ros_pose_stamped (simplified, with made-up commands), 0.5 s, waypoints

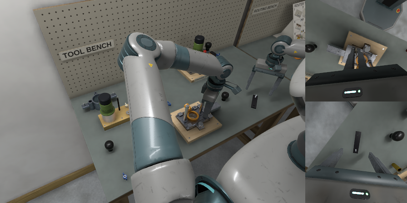R 441 -559 62, -1 0 -100, 82 58 -1, 104. L 441 -202 70, 0 0 -100, -50 86 0, 12. Base. Camera 38 309 761, 61 -34 -71, -49 -87 0
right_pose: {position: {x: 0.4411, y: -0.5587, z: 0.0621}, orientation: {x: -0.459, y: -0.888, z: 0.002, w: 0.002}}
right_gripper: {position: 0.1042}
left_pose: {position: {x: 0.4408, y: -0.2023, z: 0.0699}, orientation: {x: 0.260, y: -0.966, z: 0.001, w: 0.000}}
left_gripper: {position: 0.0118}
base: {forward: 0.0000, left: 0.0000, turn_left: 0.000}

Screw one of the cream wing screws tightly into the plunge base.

right_pose: {position: {x: 0.4413, y: -0.5584, z: 0.0622}, orientation: {x: -0.459, y: -0.888, z: 0.002, w: 0.002}}
left_pose: {position: {x: 0.4414, y: -0.2023, z: 0.0656}, orientation: {x: 0.260, y: -0.966, z: 0.001, w: 0.000}}
left_gripper: {position: 0.0000}
